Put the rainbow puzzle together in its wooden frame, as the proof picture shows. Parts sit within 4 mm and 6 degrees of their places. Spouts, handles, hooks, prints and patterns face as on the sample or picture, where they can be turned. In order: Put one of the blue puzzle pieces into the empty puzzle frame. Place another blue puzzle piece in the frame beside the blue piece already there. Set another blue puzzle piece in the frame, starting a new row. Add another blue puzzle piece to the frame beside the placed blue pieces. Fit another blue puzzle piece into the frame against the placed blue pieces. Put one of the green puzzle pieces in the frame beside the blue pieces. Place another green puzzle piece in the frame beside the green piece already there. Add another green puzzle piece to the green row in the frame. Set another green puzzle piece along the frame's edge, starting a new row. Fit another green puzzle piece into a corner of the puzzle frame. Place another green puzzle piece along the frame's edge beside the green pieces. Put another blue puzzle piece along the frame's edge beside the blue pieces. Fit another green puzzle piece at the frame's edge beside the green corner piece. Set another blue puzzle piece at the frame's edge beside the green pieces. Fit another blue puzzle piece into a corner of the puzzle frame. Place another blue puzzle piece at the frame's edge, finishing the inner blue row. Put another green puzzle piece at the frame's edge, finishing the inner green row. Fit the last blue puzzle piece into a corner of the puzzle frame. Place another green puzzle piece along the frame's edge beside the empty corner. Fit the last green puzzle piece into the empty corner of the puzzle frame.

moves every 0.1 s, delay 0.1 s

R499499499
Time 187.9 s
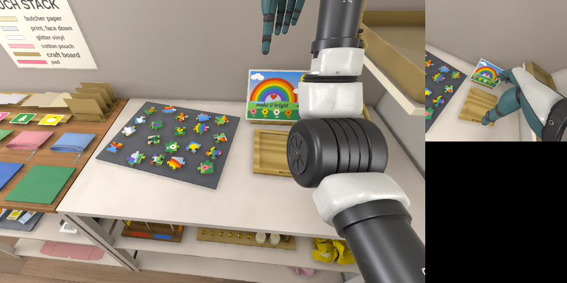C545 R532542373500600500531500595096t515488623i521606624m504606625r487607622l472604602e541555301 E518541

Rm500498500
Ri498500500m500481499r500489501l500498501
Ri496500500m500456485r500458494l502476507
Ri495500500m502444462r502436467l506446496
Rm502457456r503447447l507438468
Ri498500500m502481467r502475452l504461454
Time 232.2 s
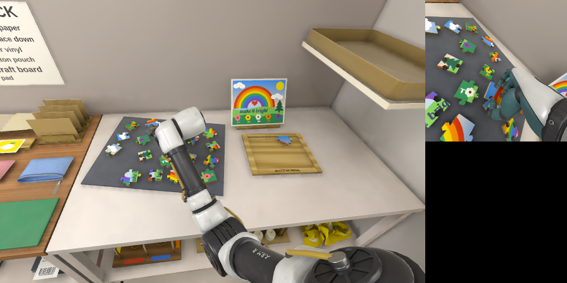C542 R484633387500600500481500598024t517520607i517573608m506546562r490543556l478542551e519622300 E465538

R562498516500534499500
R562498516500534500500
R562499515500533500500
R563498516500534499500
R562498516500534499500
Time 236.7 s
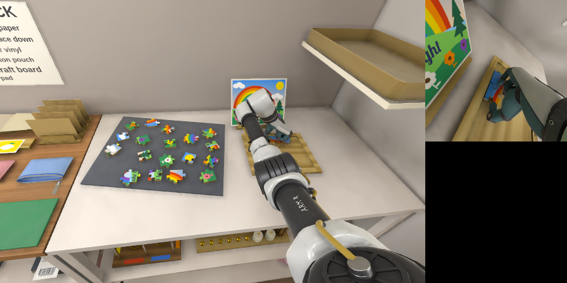C542 R574641412500600500600500506029t516516607i517577608m506544567r490542559l478541554e545595329 E465538

Rm500500505r500498504l500500503
hold
Rm500500502l500500502
Rr500500502
R500497498t500499500i499502500
R500493498l501500501
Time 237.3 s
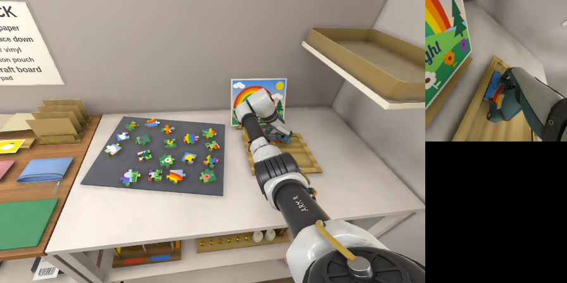C542 R574641412500600500600500506028t516517607i516577608m506543574r490539565l478540558e545595329 E465538

R499487498500499499500r500501501
R492482498500494499500l501499501
R482480498500488500500
R470482497500480500500
R462485497500474500500
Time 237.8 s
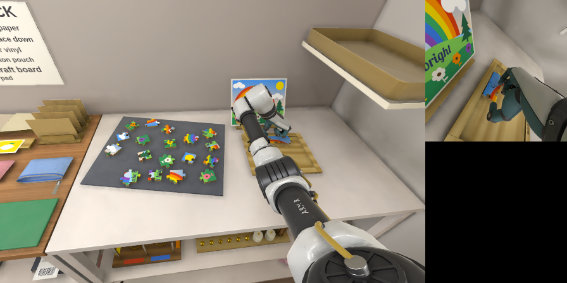C542 R568634412500600500598500520030t516516607i516578608m506543574r490540566l479539560e547599326 E465538

R456491497500470500500
R454494498500468501500
R453497498500468501500
R454497498500469501500
R454498498500469500500
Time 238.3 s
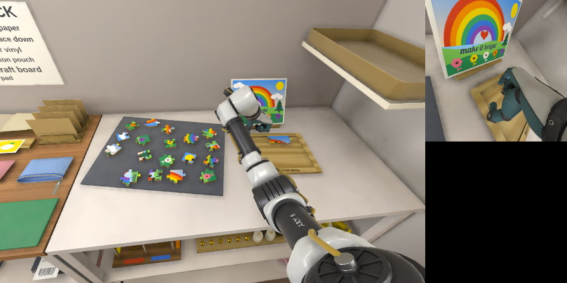C542 R545632411500600500574500567030t516516607i516578608m506543574r490540566l479539560e545608319 E465538

R454498498500469500500
R455498498500469500500
R457498498500470501500
R457499498500470501500
R457499498500470501500
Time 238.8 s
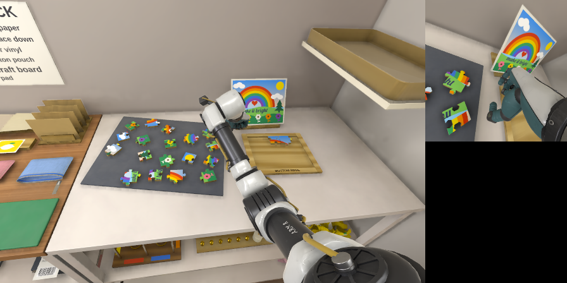C542 R524632411500600500531500595030t516516607i516578608m506543574r490540566l479539560e540612316 E465538

R456498499501469501500
R456498499501469500500
R455500499500468500500
R456502499500468500500
R461504499500471501500
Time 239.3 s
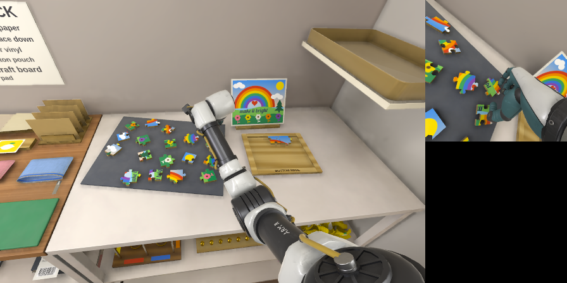C542 R504633411501600500483500598030t516516607i516578608m506543574r490540566l479539560e534612316 E465538

R466507499500475501500
R474510498500481501500
R482511498501486500500
R491507498501493500500
hold
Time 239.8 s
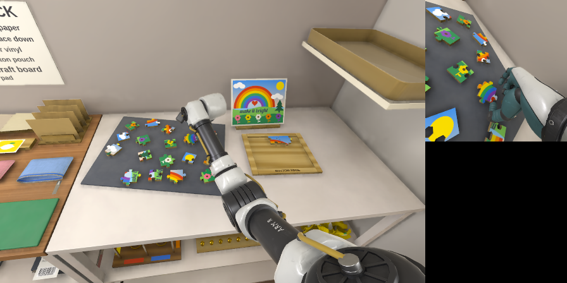C542 R490638410500600500449500586030t516516607i516578608m506543574r490540566l479539560e527610317 E465538

R500498499
R500498499500500500500
hold
R500498499
R500501499
R501507499
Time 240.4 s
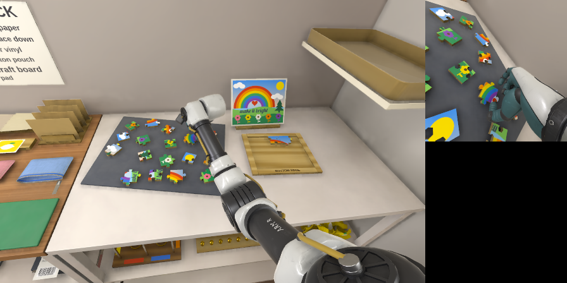C542 R490638411500600500449500586030t516516607i516578608m506543574r490540566l479539560e527610317 E465538

R500510498
R500509498
R500505499
hold
hold
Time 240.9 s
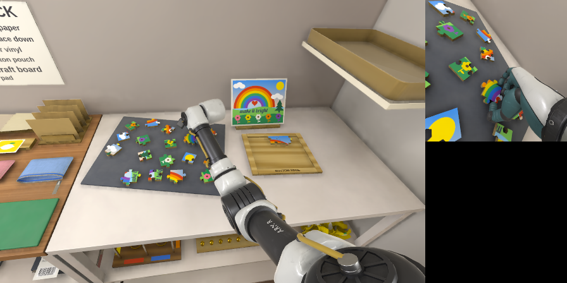C542 R490643411500600500449500586030t516516607i516578608m506543574r490540566l479539560e528611316 E465538

hold
Rt501505500i501494500
Rt502512500i502488500
Ri502488500
Rt500501499i500499499
Rt500505497i501495496m500500497r500500498l500500498
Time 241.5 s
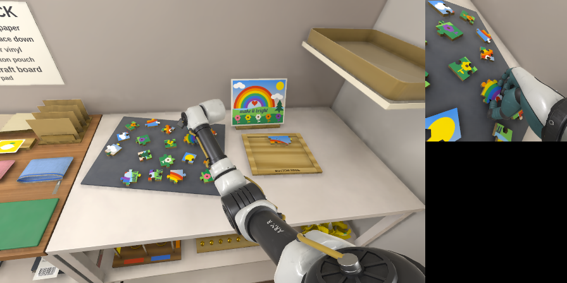C542 R490642411500600500449500586023t517521608i517573609m506543574r490540566l479539560e528611316 E465538

Rt500509496i501491495r500500497
Rt500511497i501490496m500500497l501500497
Rt501513497i502488497m500500497r500500497
Rm500500497r500500497l501501497
Ri502488496m500500497
Rm500500497r500500497l500500498
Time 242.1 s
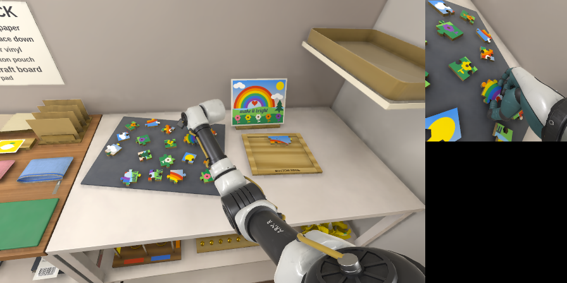C542 R490643411500600500449500586023t516520607i517573608m506544569r490540562l480539556e528611316 E465538

Rm500500497r500500497l500500498
hold
Rm500500497r500501498l500501498
hold
hold
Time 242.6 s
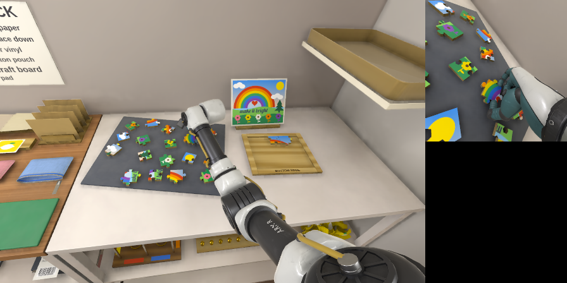C542 R490643411500600500449500586023t516520607i517573608m506544565r491540558l479540553e528611316 E465538

R500495499t501513496m500501499r499501499l500501499
R501490499
R505481499500503500500
R511476499500508500500m500501499r500501499l500501499
R523476498500516500500
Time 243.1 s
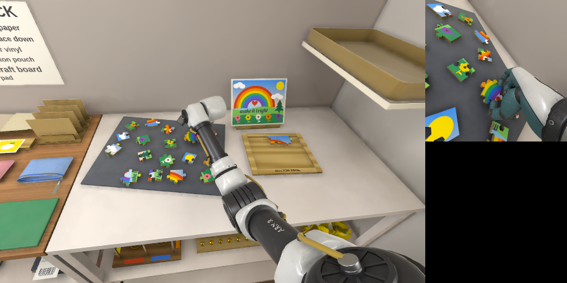C542 R492637411500600500453500588023t516520607i517573608m506545563r490541557l478541552e529610317 E465538

R534483498500523500500
R543490498500528500500
R545494498500530500500
R546496498500531500500
R546497498500532500500
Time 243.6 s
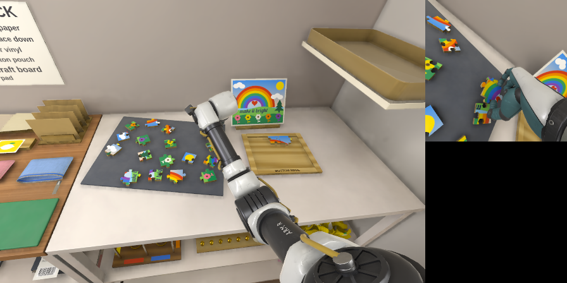C542 R512633411500600500497500600024t516520607i517573608m506545562r490542556l478542551e538613315 E465538

R545498498500531499500
R545498497500530499500
R544498497500530499500
R544498498500530500500
R544498498500530500500
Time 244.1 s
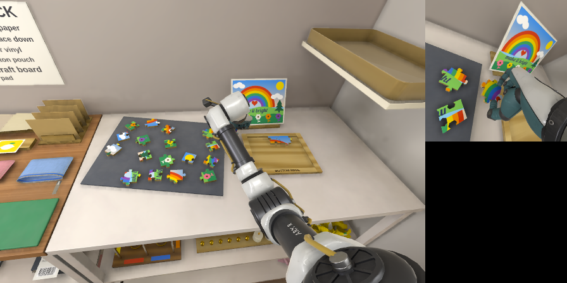C542 R532633410500600500543500590024t516520607i517573608m506545562r490542556l478542551e545613315 E465538

R546498498500531500500
R546498497500531499500
R545499497500531499500
R542499498500529499500
R537500498500525500500
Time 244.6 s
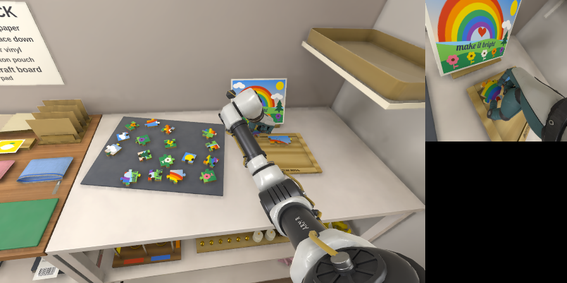C542 R556633410500600500585500553024t516520607i517573608m506545562r490542556l478542551e551607320 E465538

R529502498500519500500
R521503498500515500500
R512501498
R504499498500503499500
R500498498
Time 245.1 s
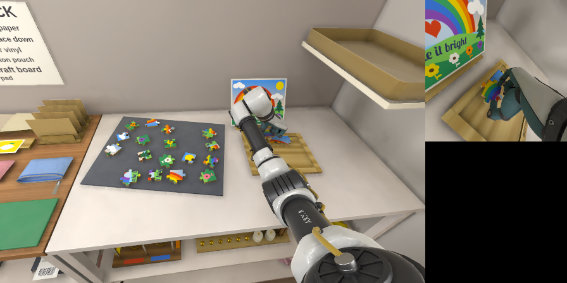C542 R566634410500600500594500533024t516520607i517573608m506545562r490542556l478542551e552604322 E465538

hold
hold
B503503496
B510510486
B522521472
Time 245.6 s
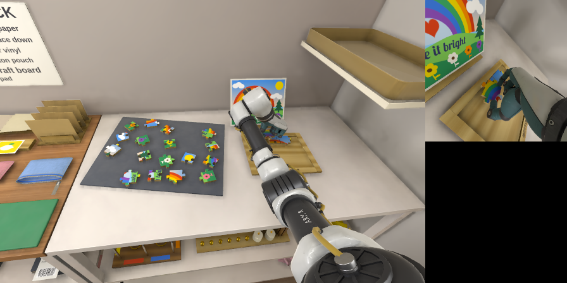C542 R565635410500600500594500533024t516520607i517573608m506545562r490542556l478542551e551604322 E465538

B533531458
B540538449
B543541445
B542540447
B536534454
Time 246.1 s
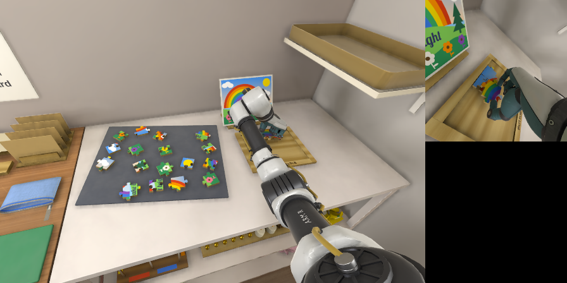C542 R566634410501600500594499533024t516520607i517573608m506545562r490542556l478542551e553604323 E465538

B527526464
B515515479
hold
hold
hold
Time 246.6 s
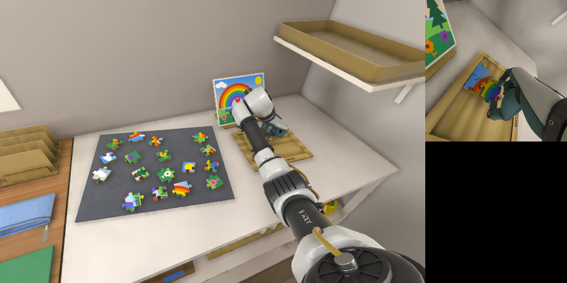C542 R567635409500600500594500533024t516520607i517573608m506545562r490542556l478542551e554604322 E465538

hold
hold
hold
hold
hold
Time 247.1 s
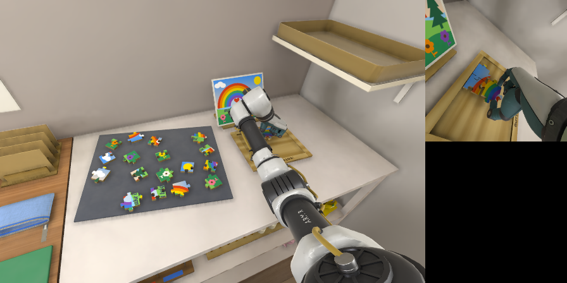C542 R566635410500600500594500533024t516520607i517573608m506545562r490542556l478542551e552604322 E465538

hold
hold
hold
R502501499
R505504499
R505508498
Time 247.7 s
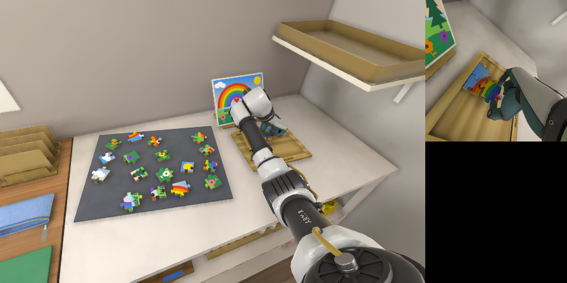C542 R566635410500600500594500533024t516520607i517573608m506545562r490542556l478542551e552604322 E465538

R503509498
R500507498
hold
hold
hold
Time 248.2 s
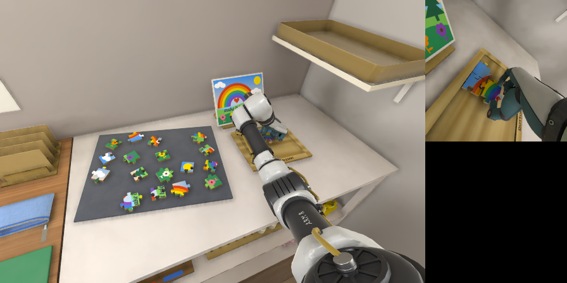C542 R567639410500600500594500533024t516520607i517573608m506545562r490542556l478542551e552605321 E465538

hold
R500499498
R500501498
R500502498
R500502498
R500501498
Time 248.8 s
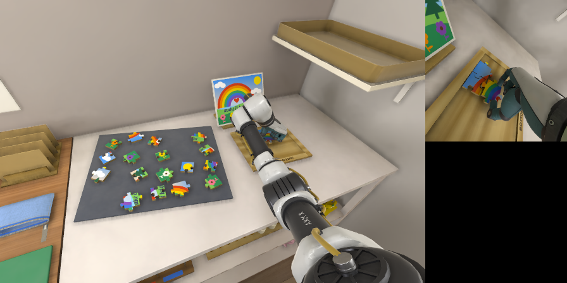C542 R567640410500600500594500533024t516520607i517573608m506545562r490542556l478542551e552605321 E465538

R500501499
R499501500500501500500
R499502500
R499502499
R500503499
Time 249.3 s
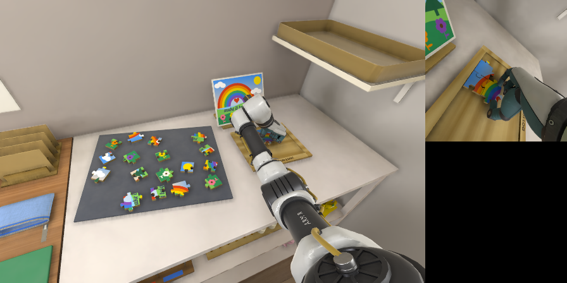C542 R567642410500600500595500532024t516520607i517573608m506545562r490542556l478542551e551605321 E465538

hold
hold
R500498498
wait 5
Rt501507498i501493498r500501500
R500497499t500501500i500499500r500501500
Rt500498500i500502500r500499500
Rt499496500i500504500r500499500
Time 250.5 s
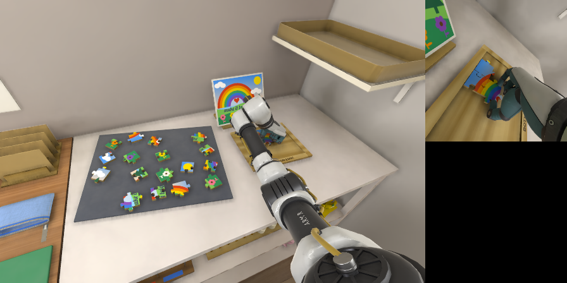C542 R567643410500600500595500532025t517520607i517574608m506545562r490542556l478542551e551605321 E465538

hold
Rm500500501
Ri499501500m500499505r500498503l500499501
R499495498t500499500i499501500m500499506r500499506l501498505
R499489498m500500506l500498504
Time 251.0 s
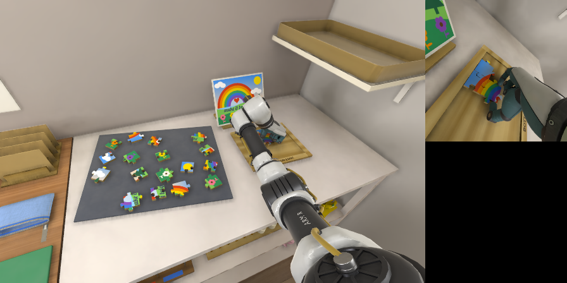C542 R567642410500600500595500532029t516516607i516577608m506545565r490540558l478541551e551605321 E465538

R497483497500497500500m500500506r500500504l501498506
R493479495500491501500m500499505
R487480491500483501500m500499504r500500502l501500504
R481483487501477500500r500500502l500500502
R477488484500472500500r500500502
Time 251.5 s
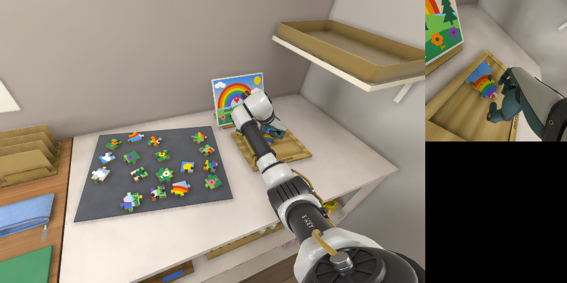C542 R564635408500600500588500547030t516516607i516578608m506543573r490540564l479539559e555606319 E465538

R475491484500469500500m500500501r500500502
R474494484500468500500
R473497484500467500500
R473498484500467501500
R473498484500467501500
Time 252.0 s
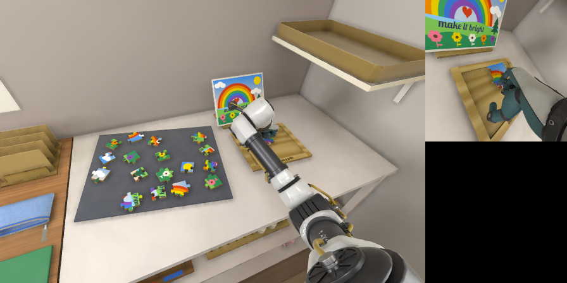C542 R550633400500600500548500588030t516516607i516578608m506543574r490540566l479539559e571611308 E465538

R474498484500468501500
R473498484500468500500
R474498484500468500500
R473498484500468501500
R474498484500468501500
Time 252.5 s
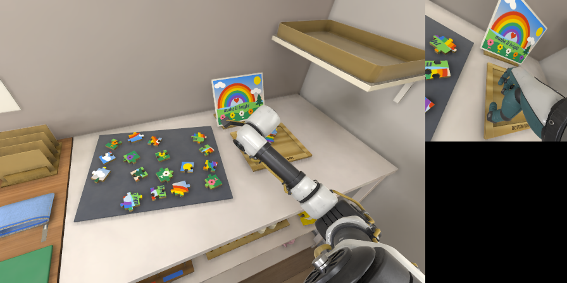C542 R537633392501600500495500600030t516516607i516578608m506543574r490540566l479539559e584606304 E465538

R473498485500467501500
R474498485500468501500
R473498485500468501500
R474498485500468500500
R473498485500468500500
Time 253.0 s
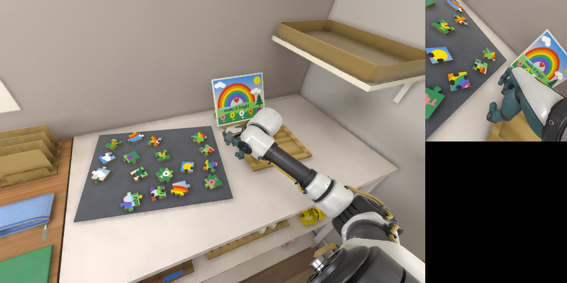C542 R525633385500600500447500585030t516516607i516578608m506543574r490540566l479539559e588602304 E465538

R473499484500467500500
R473501484500468501500
R475503485500470501500
R478505487500473500500
R481507489500477500500
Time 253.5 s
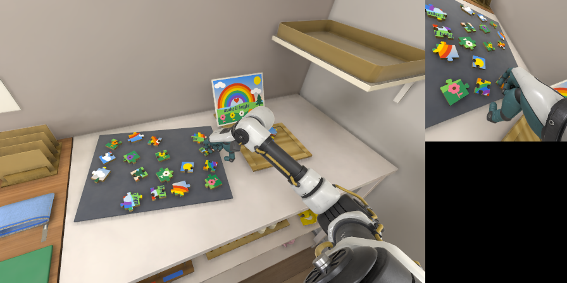C542 R512634378500600501409500542030t516516607i516578608m506543574r490540566l479539559e580607307 E465538

R486510491500482500500
R491509494500489500500
hold
R499499498500499500500
hold
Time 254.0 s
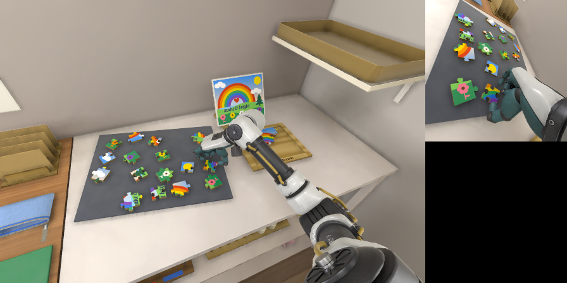C542 R508638375500600500403500525030t516516607i516578608m506543574r490540566l479539559e574610307 E465538

hold
R500504500
R500510500
R500512499
R500508499
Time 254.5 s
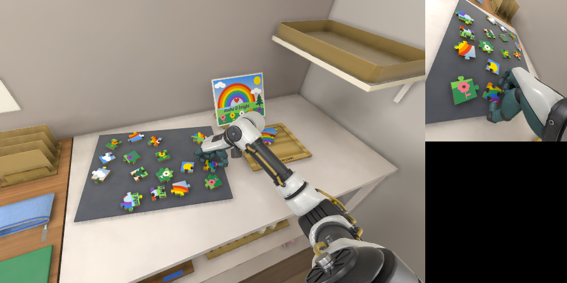C542 R508642375500600500403500525030t516516607i516578608m506543574r490540566l479539559e573612306 E465538

hold
R500500499
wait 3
Rt501512499i501488500
hold
Ri501490500
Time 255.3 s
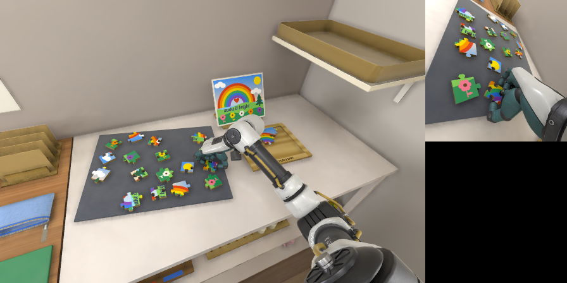C542 R508643375500600500403500525024t516520607i516573608m506543574r490540566l479539559e573612306 E465538

Rt500500499i500498498
Rt500505498i501493496m500500497r500500498l500501498
Rt501510497i502489494r500500497l501500497
Rt501511497m500500497
Rt501513497i502488496m500500497r500500497l501501498
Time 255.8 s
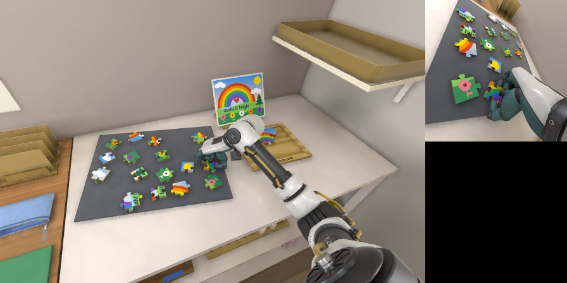C542 R508643376500600500403500525023t516519607i517572608m506544572r490540564l479540558e573612306 E465538

Rt501513496m500500497r500500497l501500498
Rm500500497l500500498
Rm500500497r500500497l500500498
R500497499
R500494499m500500497r500501497l500501498
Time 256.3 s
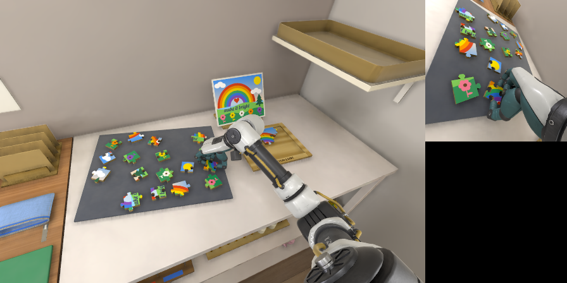C542 R508643376500600500403500525023t516520607i517572608m506544567r491540560l479540554e573612306 E465538

R500490499
R503482501500502500500m500500497l500501498
R509476505500505500500m500501498r499501498
R521477514500512500500
R534482523500519500500
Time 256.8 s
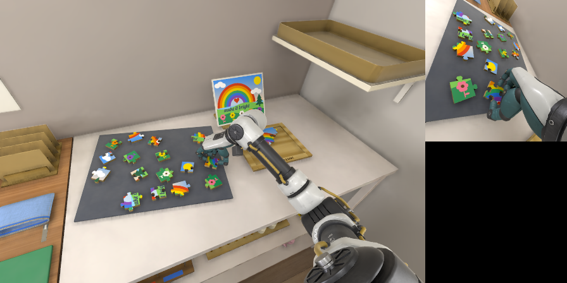C542 R510636377500600500404500530024t516520607i517572608m506544564r490541557l479541552e578606308 E465538

R545489530500525500500
R548494532500528500500m500501499r500502499l500501499
R549497533500529500500
R549498534501529499500
R550499534501529499500
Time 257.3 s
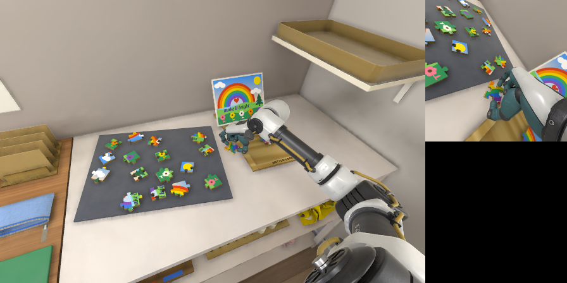C542 R530633391500600499423500564024t516520607i517572608m506545563r490543556l478542551e590594309 E465538

R549500533501528499500
R544504530500525500500
R538508525500522500500
R527513517500516500500
R517514510501510499500
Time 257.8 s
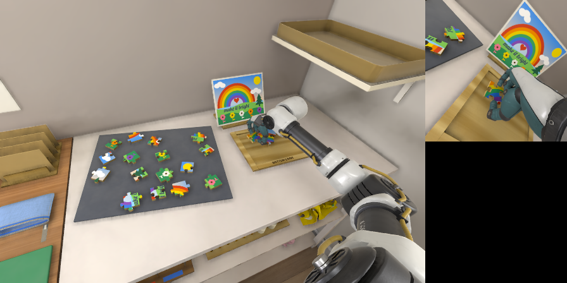C542 R554635408499600499462500592024t516520607i517572608m506545563r490543555l478542551e590593310 E465538

R507510504
hold
hold
hold
hold
